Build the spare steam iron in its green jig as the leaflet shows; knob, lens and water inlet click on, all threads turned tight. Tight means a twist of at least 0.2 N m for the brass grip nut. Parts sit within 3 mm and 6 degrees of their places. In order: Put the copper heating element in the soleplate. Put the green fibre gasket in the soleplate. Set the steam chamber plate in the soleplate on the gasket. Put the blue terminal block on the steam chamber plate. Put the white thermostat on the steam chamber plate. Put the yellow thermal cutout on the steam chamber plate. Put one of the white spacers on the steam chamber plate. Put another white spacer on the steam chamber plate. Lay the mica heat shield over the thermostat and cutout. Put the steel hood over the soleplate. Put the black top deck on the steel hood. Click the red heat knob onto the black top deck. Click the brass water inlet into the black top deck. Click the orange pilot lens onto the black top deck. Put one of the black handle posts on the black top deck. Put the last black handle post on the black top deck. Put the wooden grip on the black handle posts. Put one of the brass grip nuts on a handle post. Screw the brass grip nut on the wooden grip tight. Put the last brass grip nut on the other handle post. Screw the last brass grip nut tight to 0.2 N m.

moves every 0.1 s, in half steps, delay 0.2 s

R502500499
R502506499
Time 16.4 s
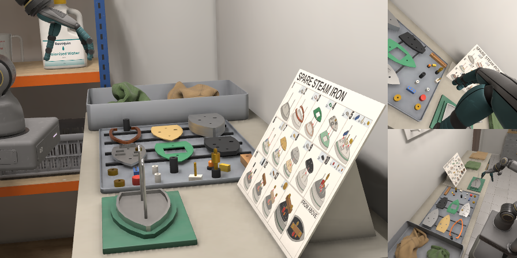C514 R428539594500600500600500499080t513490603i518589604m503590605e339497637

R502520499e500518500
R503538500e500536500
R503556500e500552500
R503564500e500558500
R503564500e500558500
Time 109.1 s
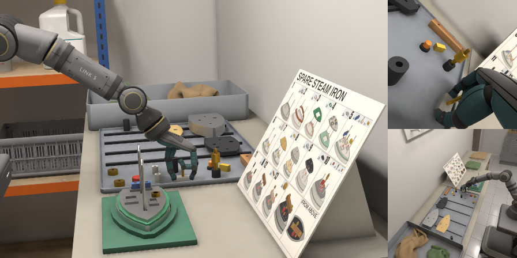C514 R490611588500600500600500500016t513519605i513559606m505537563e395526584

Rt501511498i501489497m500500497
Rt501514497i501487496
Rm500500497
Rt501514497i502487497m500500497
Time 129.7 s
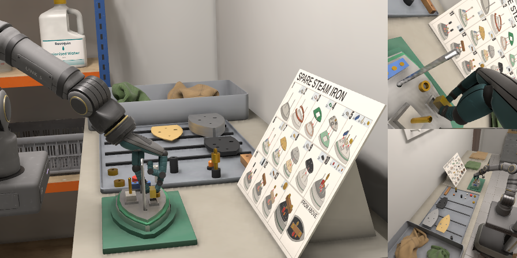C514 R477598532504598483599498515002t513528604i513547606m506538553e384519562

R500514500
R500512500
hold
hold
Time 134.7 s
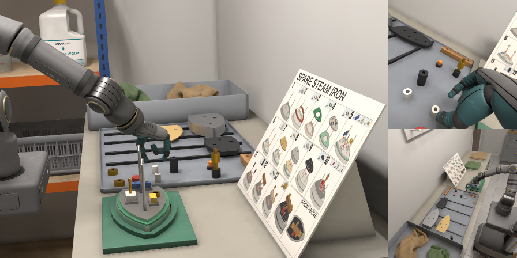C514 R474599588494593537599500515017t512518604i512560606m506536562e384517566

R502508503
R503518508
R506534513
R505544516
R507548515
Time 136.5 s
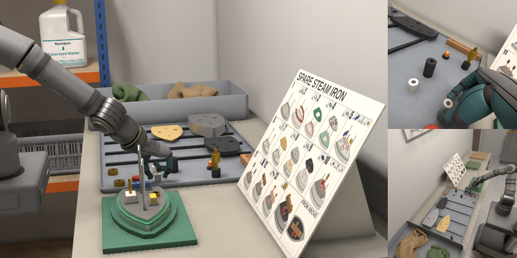C514 R475611592494593537599500515010t513523604i513555606m506536562e390522561

Rt500504500i501493500
Rt500502499i500496498
Rt501506498i501493497m500500499
Rt501510497i502491496m500500497
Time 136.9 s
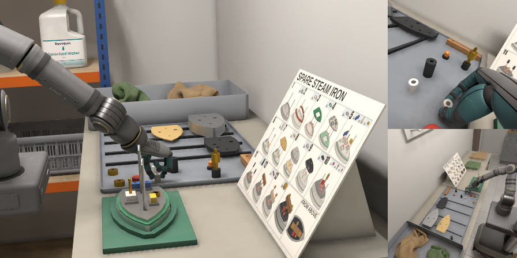C514 R475611592494593537599500515004t513526605i513550607m506536562e390522561

hold
Rt501510497m500500497
Rm500500497
hold
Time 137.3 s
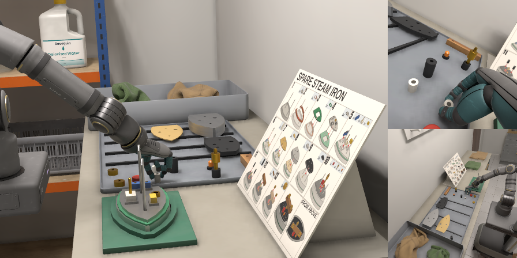C514 R475611592494593537599500515003t513527604i514548605m506536559e390522561

Ri501491497m500500497
hold
hold
R502486499m500500498
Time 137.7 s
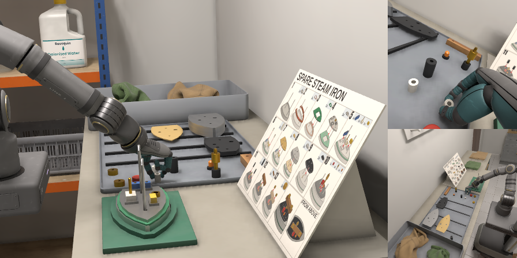C514 R475611592494593537599500515002t513528604i514548605m506536556e390522561

R500468497
R501444489
R500426477m500501499
R501410456
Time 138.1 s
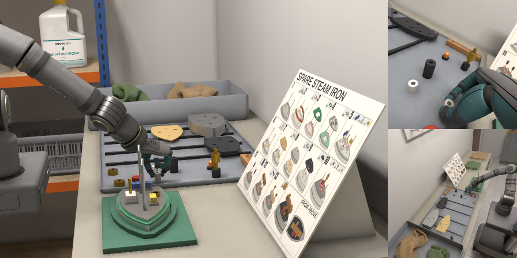C514 R475609591494593537599500515002t513528604i514548605m506536554e389521561

R498404433
R498408410498500501500
R497416396t502510497i501490496
R498424387
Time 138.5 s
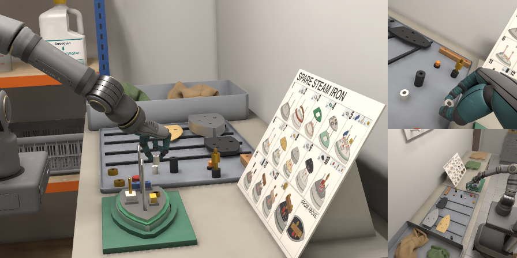C514 R475596586495593537599500515003t513528604i514548605m506537553e384516566

R497430383499500498500
R497432380
R498436377
R496440376
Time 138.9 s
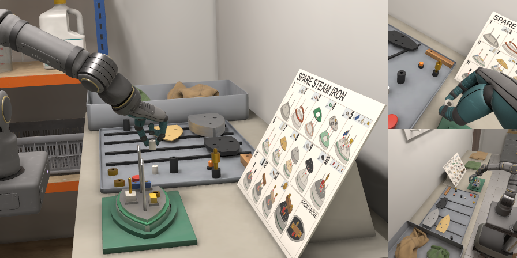C514 R475582566495593536599500515003t513527604i513548605m506537553e381516565

R498446374497502500500
R495456371
R498466372
R497484380
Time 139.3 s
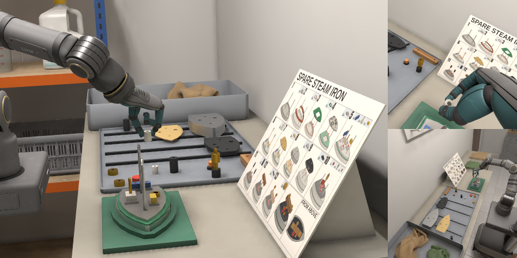C514 R474574549495593536599499515003t513527604i513548605m506537553e382520561

R498498397
R497512426497500500500
R499518450
R499516473
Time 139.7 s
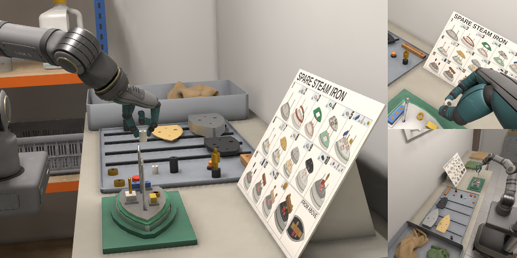C514 R474570528496593535599499515003t513527604i513548605m506537553e389530553

hold
hold
hold
hold
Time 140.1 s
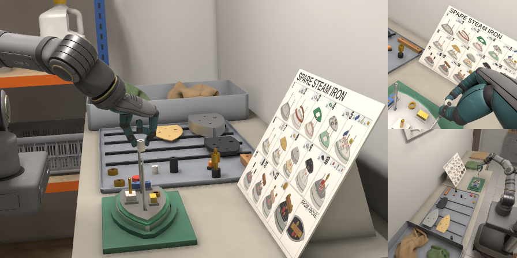C514 R473572523496594534599499515003t513527604i513548605m506537553e391532551

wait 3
R502498503
hold
hold
R501502502
R501508502
R501512502503500500500
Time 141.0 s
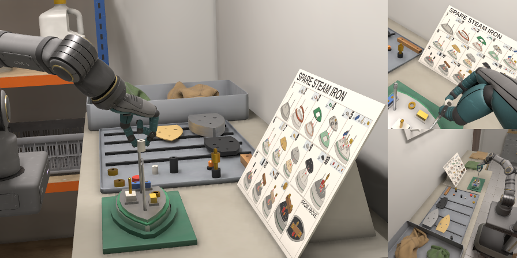C514 R474572524496594534599499515003t513527604i513548605m506537553e391532552

R501514502t500510497
R501514502
R501514502
R500514500
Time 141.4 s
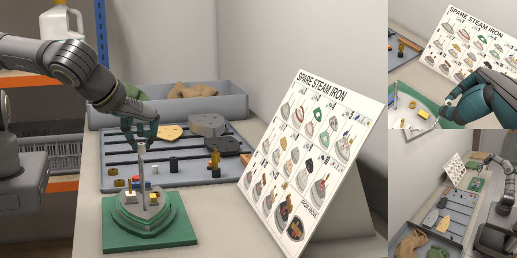C514 R474574524496593535599499515003t513527604i513548605m506537553e391533551

R500514500
R500514500
R501514502
R501516502
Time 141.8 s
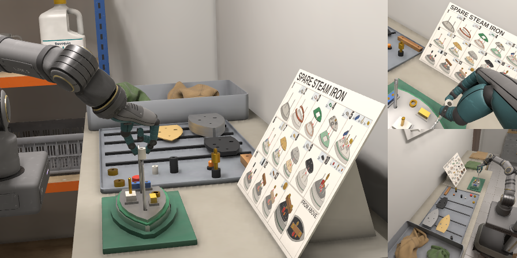C514 R474576524496593536599499514003t513528604i513548605m506537553e390533551

R501516502
R501514502
R503510500
hold
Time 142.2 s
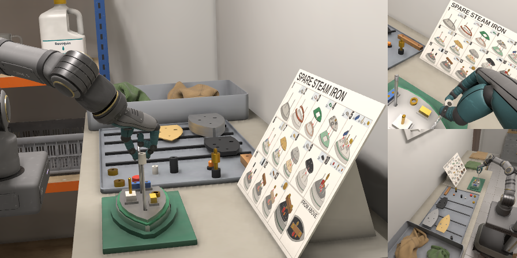C514 R474579524496593536599499515003t513527604i513548605m506537553e390533550

hold
hold
R501506502
R500512500
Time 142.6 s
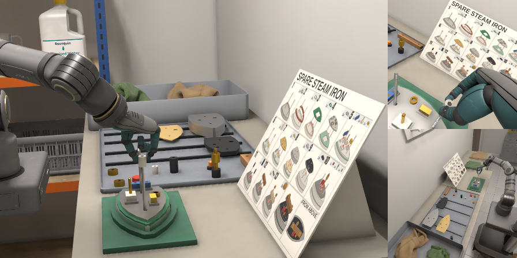C514 R474580524496593536599499515003t513527604i513548605m506537553e390534550

R498520501
R500526500
R501532502e491512489
R501538502e491514489
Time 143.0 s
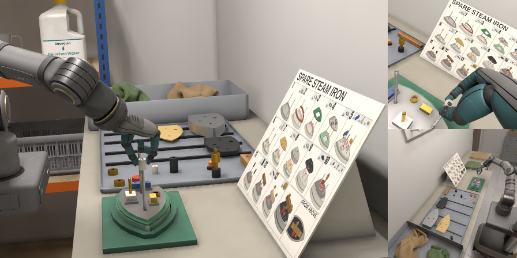C514 R474582524496593536599499515003t513527604i513548605m506537553e390534550

R501542502
R500542500
R500542500
R500542500
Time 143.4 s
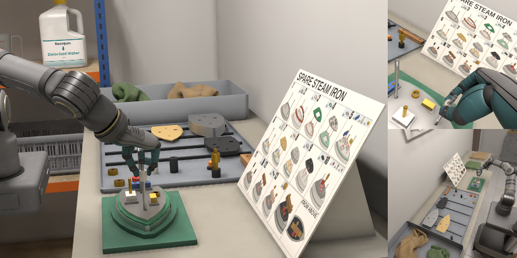C514 R474589524496593536599499515003t513527604i513548605m506537553e389536548

R501542502
R501542502
R501542502
R501542502
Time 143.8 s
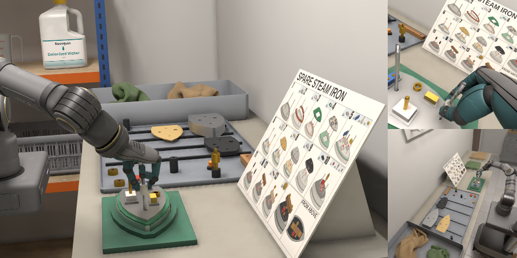C514 R474595524496593536599499515003t513527604i513548605m506537553e389538547

R501534502
R500524500t502511497i501491497
R500514500
hold
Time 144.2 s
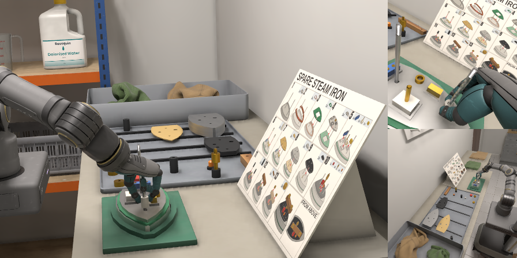C514 R474601524496593536599499515002t513528604i513548605m506537553e389541546

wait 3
Rt501507498i501492498
Rt500503499i500497499
Rt500499500i500501500
Rt500499500
R501500502t500498500i500502500
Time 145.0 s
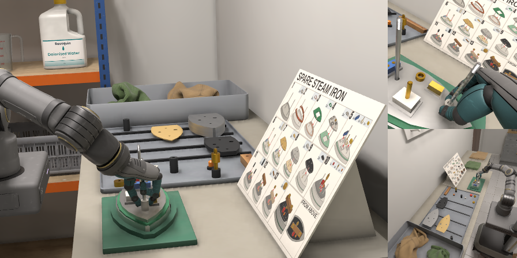C514 R473602524496593536599499515005t513526604i513550606m506537553e389541545

Rt500498500i500502500
Rt500496500i499504500
Rt500498500i500504500m500499502
Rm500500504
Ri500502500m500500503
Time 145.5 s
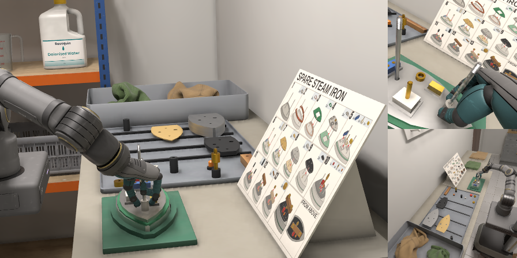C514 R473602524496593536599499515009t513524604i513553606m506537553e389541546

Rm499500506
Rt500499500
Rm500500504
Rm500500502
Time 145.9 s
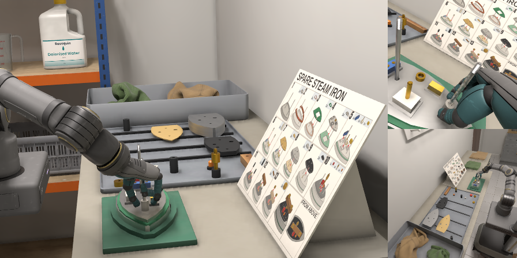C514 R473602524496593536599499515010t513523604i513556606m505537559e389541546

Rm500500502
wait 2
R501484502t500496501i500504500
R501466502
R501440502t500497500
R500420500
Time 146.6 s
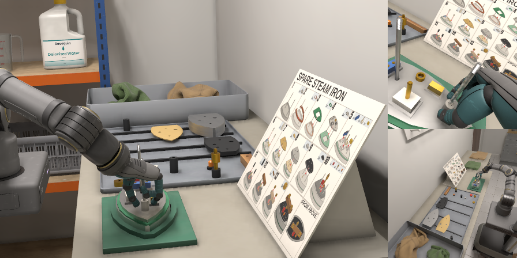C514 R473602524496593536599499515012t513522604i513557606m505537563e389541546

R500394500
R501378502t500499500
R501368512
R501370527
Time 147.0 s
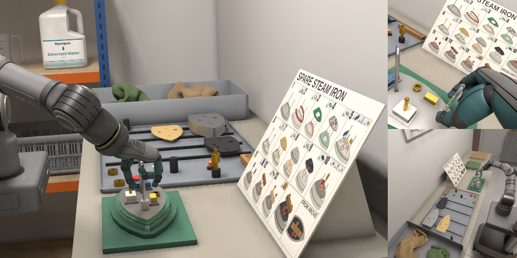C514 R473588524496593535599499514017t513519604i513560606m505537563e389535549

R499398560500504500500
R499438592502506499500
R499484618503508500500e446428555
R497518629503508500500e449436558
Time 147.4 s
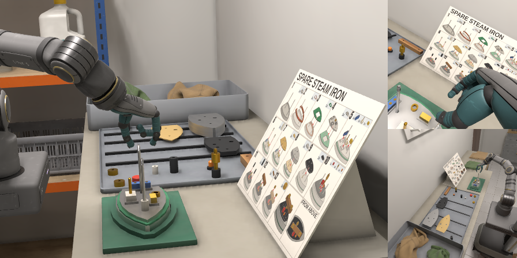C514 R474569529496594535599499514017t513518605i513560606m505537563e387526555

R497540632501508502500e457444559
R495550633501508502500
R495552633501508502500
R495552633501508502500
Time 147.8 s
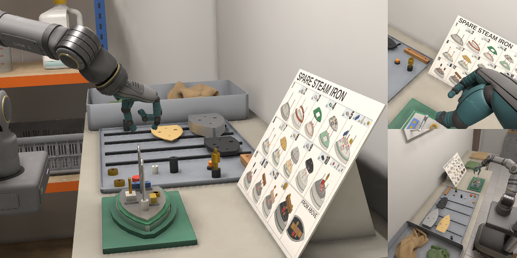C514 R473570546498593536600498510017t513518605i513560606m505537563e381519562

R497552632501506502500
R496552631501506502500
R497550632501506502500
R496550631501508502500
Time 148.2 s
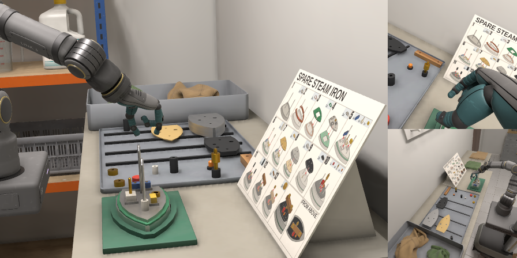C514 R473579570499593537600499505017t513518605i513560606m505537563e377511574

R497554629501508502500
R498558624501508502500
R497560606
R498560585500506500500
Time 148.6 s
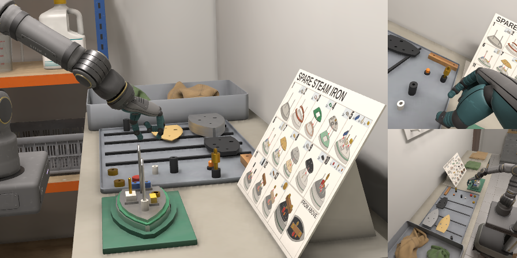C514 R472587590500593537600500501017t513518605i513560606m505537563e378508581

R499554557
R500546533
R500530516
hold
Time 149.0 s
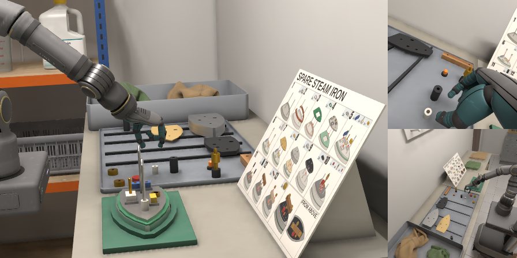C514 R472596604501593537600500498017t513518605i513560606m505537563e382509580

hold
R502502499
hold
R502500499
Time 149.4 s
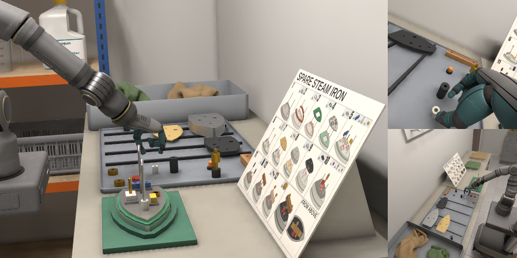C514 R472599605501593537600500498017t513518605i513560606m505537563e383510578

R501504502
R504512505
R506524508
R507538512
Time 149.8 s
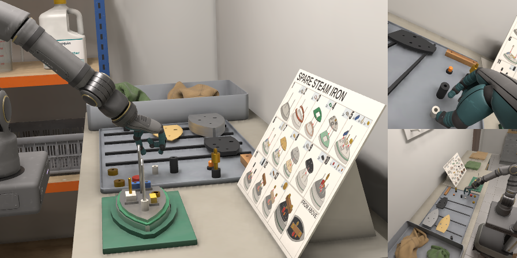C514 R472600605501593537600500498017t513518605i513560606m505537563e383510578

R508546514
R506550513501500502500
R505542509
R501532504
